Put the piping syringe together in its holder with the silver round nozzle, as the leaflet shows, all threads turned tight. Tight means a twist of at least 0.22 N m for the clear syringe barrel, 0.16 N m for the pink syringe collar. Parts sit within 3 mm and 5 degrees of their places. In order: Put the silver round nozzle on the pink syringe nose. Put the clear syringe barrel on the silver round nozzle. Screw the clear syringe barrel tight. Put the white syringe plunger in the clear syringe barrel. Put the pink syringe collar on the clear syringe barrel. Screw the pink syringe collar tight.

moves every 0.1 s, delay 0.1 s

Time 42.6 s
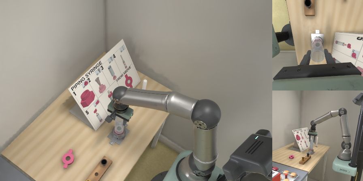C556 R506790392500600499423500564045e575691351

R501501500501543499500
R501501500500530500500
R501501500500522500500
R500501500500519499500
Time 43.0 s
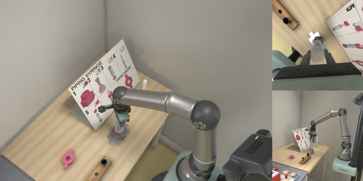C556 R506790392499600500471500596045e575691350

R500501500500519499500
R500501500500520500500
R500501500501516500500
hold
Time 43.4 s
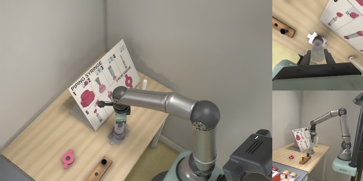C556 R506790392500600500499500600045e575691350

R500501501500503500500
hold
hold
R500501500500502501513
hold
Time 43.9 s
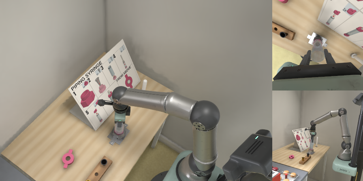C556 R506790392500600500502500600045e575691350

R500500501501501500500
R500500500
R500500500500500500500
hold
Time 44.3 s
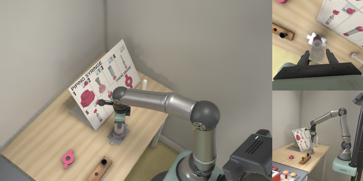C556 R506791392500600500503500600058e575691350

hold
hold
R499488500500502504494
R500476502501504509500
